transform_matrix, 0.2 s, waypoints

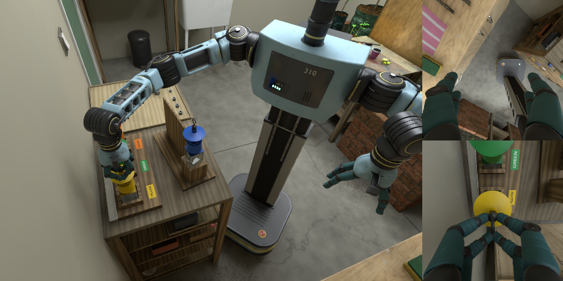R 593 -341 1033, 0 0 -100, -81 59 0, 9, tips 19 -12 131, 19 13 130, -19 5 130, -19 -5 130. L 341 279 1153, 0 0 -100, 0 -100 0, 112, tips 19 66 131, 19 -66 131, -19 -66 131, -19 66 131. Base. Camera 851 122 1708, -59 -33 -74, -54 84 5
right matrix: -0.588 -0.809 0.000 0.593 -0.809 0.588 -0.004 -0.341 0.003 -0.003 -1.000 1.033; gripper: 0.009; thumb: 0.019 -0.012 0.131; index: 0.019 0.013 0.130; middle: -0.019 0.005 0.130; ring: -0.019 -0.005 0.130
left matrix: 1.000 0.000 -0.002 0.341 0.000 -1.000 0.001 0.279 -0.002 -0.001 -1.000 1.153; gripper: 0.112; thumb: 0.019 0.066 0.131; index: 0.019 -0.066 0.131; middle: -0.019 -0.066 0.131; ring: -0.019 0.066 0.131
base: 0.000 0.000 0.000

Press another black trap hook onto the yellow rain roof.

right matrix: -0.588 -0.809 0.000 0.593 -0.809 0.588 -0.003 -0.340 0.003 -0.002 -1.000 1.026; gripper: 0.000; thumb: 0.019 0.007 0.121; index: 0.019 -0.016 0.113; middle: -0.019 -0.022 0.111; ring: -0.019 0.021 0.112
